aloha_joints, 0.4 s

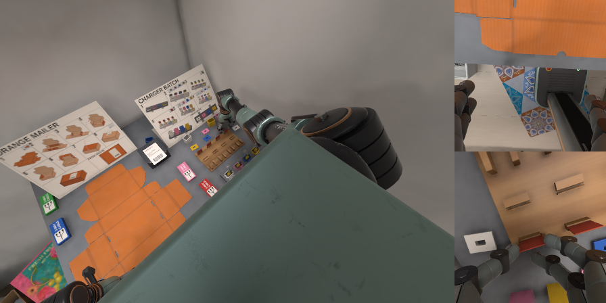R joints 34 22 37 19 -74 -93, 541 -459 44, 0 0 -100, 26 97 0, 20, tips 0 -21 145, 12 24 147, -12 7 146. L joints -30 15 134 13 -102 100, 251 269 141, 0 0 -100, 0 -100 0, 126, tips 0 75 145, 12 -74 147, -12 -74 147. Torso joints 869. Base. Camera 99 -47 816, 36 -35 -87, -69 -72 0
[-0.529, 0.256, 2.330, 0.225, -1.782, 1.749, 1.00, 0.000, 0.075, 0.145, 0.012, -0.074, 0.147, -0.012, -0.074, 0.147, 0.596, 0.385, 0.650, 0.331, -1.295, -1.626, 0.16, 0.000, -0.021, 0.145, 0.012, 0.024, 0.147, -0.012, 0.007, 0.146, 0.869, 0.000, 0.000, 0.000]

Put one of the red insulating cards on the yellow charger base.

[-0.529, 0.256, 2.330, 0.225, -1.782, 1.749, 1.00, 0.000, 0.075, 0.145, 0.012, -0.074, 0.147, -0.012, -0.074, 0.147, 0.595, 0.387, 0.660, 0.332, -1.305, -1.613, 0.14, 0.000, -0.020, 0.145, 0.012, 0.022, 0.147, -0.012, 0.008, 0.146, 0.869, 0.000, 0.000, 0.000]
